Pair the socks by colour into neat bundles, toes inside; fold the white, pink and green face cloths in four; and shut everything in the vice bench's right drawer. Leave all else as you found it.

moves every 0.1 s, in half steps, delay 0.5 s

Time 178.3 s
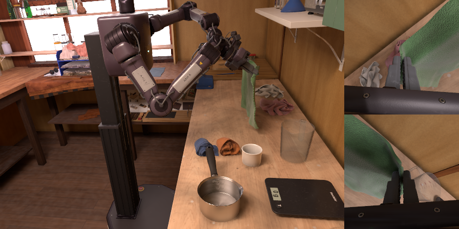C525 R587583518578562490534445424005e480599488 L594584574578562489447555436004e526521654

hold
hold
hold
hold
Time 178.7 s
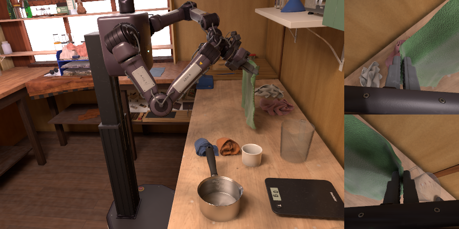C525 R587583518578562490534445424005e480599488 L594584574578562489447555436004e526521654

hold
hold
hold
hold
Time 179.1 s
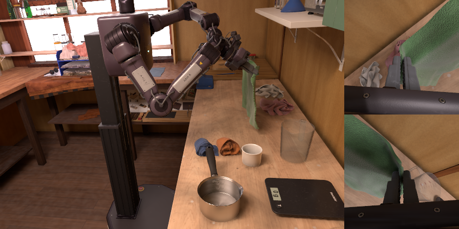C525 R587583518578562490534445424005e480599488 L594584574578562489447555436004e526521654

hold
hold
hold
hold
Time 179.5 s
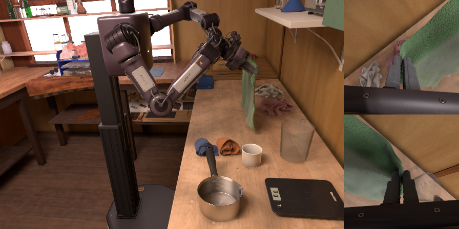C525 R587583518578562490534445424005e480599488 L594584574578562489447555436004e526521654

hold
hold
hold
hold
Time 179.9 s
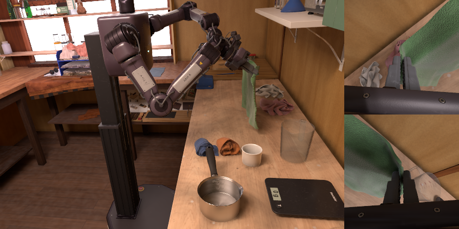C525 R587583518578562490534445424005e480599488 L594584574578562489447555436004e526521654

hold
hold
hold
hold
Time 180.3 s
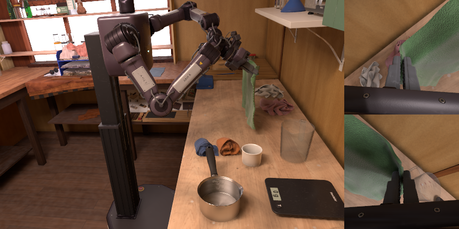C525 R587583518578562490534445424005e480599488 L594584574578562489447555436004e526521654

hold
hold
hold
hold
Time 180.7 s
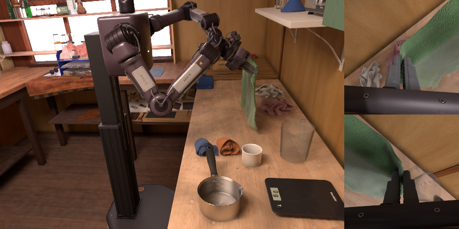C525 R587583518578562490534445424005e480599488 L594584574578562489447555436004e526521654

hold
hold
hold
hold
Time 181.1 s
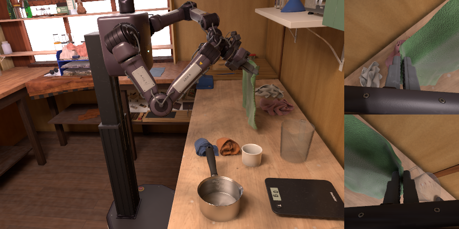C525 R587583518578562490534445424005e480599488 L594584574578562489447555436004e526521654

hold
hold
hold
hold
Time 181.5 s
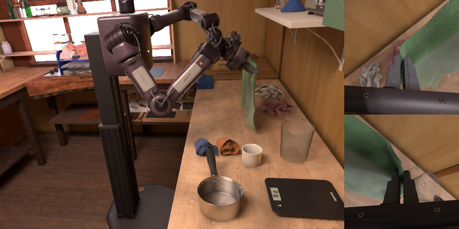C525 R587583518578562490534445424005e480599488 L594584574578562489447555436004e526521654

hold
hold
hold
hold
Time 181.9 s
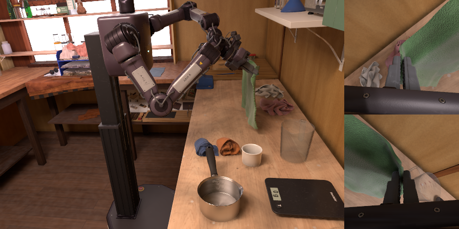C525 R587583518578562490534445424005e480599488 L594584574578562489447555436004e526521654

hold
hold
hold
hold
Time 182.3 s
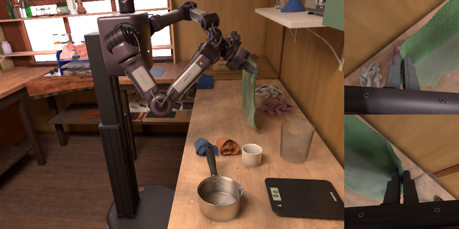C525 R587583518578562490534445424005e480599488 L594584574578562489447555436004e526521654

hold
hold
R502500499498500499500 L504500499
R510504497 L510504499
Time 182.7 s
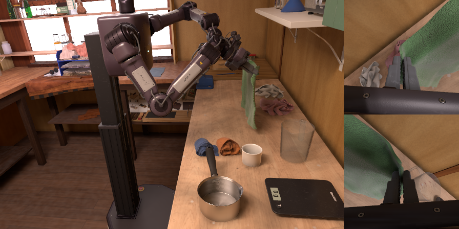C525 R587583518578562490534445424005e480599488 L594584574578562489447555436004e526521654

R519512495 L522512496
R525518493 L528518494501500498500e510506483
R515526496498500501500 L518526497
R499532498 L500530500
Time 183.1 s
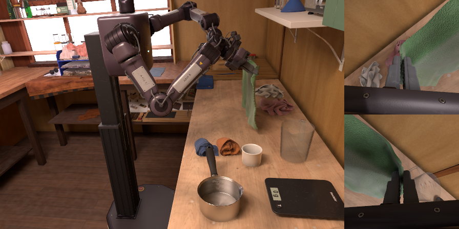C525 R587584518578561489533444424005e480599487 L594584574578562489447555436004e526521654

R480530502501500502500 L480528503501498502500
R466526503 L466526505
R462524504499500502500 L462524504501500502500
R464526504499500502500 L462526506501500502500
